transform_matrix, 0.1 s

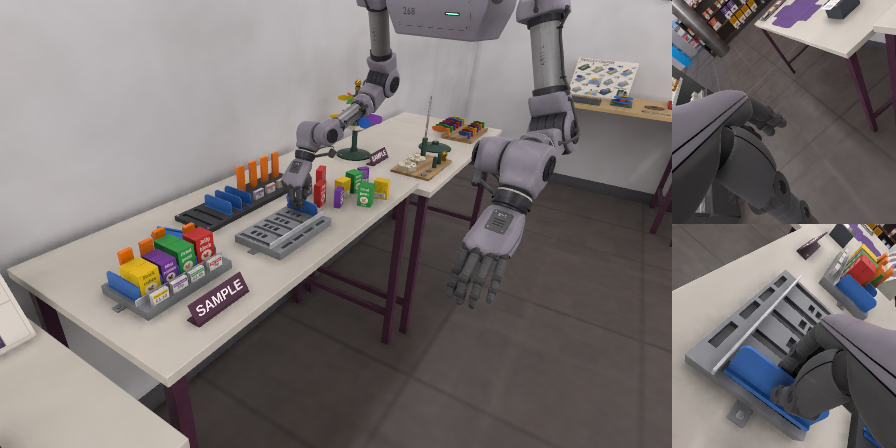R 248 -285 57, -13 -3 -99, 96 23 -13, 0, tips 15 40 123, 21 54 125, 5 53 125, -12 43 55, -28 40 51. L 487 386 220, 0 0 -100, -100 0 0, 96, tips 15 12 123, 26 -105 124, 5 -106 125, -16 -106 122, -40 -102 103. Base. Camera 1128 608 660, -67 -57 -47, -66 75 4
right matrix: -0.232 0.964 -0.130 0.248 0.973 0.231 -0.027 -0.285 0.004 -0.133 -0.991 0.057; gripper: 0.000; thumb: 0.015 0.040 0.123; index: 0.021 0.054 0.125; middle: 0.005 0.053 0.125; ring: -0.012 0.043 0.055; little: -0.028 0.040 0.051
left matrix: 0.000 -1.000 0.001 0.487 -1.000 0.000 0.000 0.386 0.000 -0.001 -1.000 0.220; gripper: 0.096; thumb: 0.015 0.012 0.123; index: 0.026 -0.105 0.124; middle: 0.005 -0.106 0.125; ring: -0.016 -0.106 0.122; little: -0.040 -0.102 0.103
base: 0.000 0.000 0.000

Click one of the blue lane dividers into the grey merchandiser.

right matrix: -0.231 0.964 -0.131 0.246 0.973 0.230 -0.026 -0.281 0.005 -0.133 -0.991 0.055; thumb: 0.019 0.065 0.112; index: 0.020 0.040 0.119; middle: 0.005 0.041 0.118; ring: -0.012 0.042 0.056; little: -0.027 0.039 0.052
left matrix: 0.000 -1.000 0.000 0.487 -1.000 0.000 -0.001 0.386 0.001 0.000 -1.000 0.220
